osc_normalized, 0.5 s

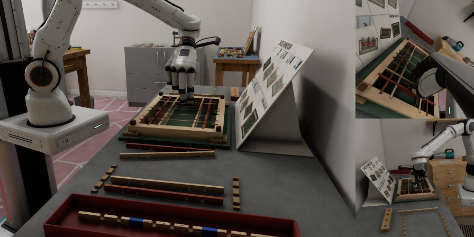R 521 236 41, 3 -5 -100, 26 -96 5, 13, tips 21 50 176, 34 84 178, 9 83 178, -14 58 83, -31 58 75. Camera 929 -645 314, -43 84 -34, 89 46 0

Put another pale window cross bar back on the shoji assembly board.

[-0.123, 0.409, 0.141, 0.017, 0.010, 0.021, 0.84, -0.001, 0.024, -0.001, -0.003, -0.020, -0.006, 0.000, -0.011, -0.003, 0.000, -0.001, 0.045, 0.004, -0.011, 0.047]
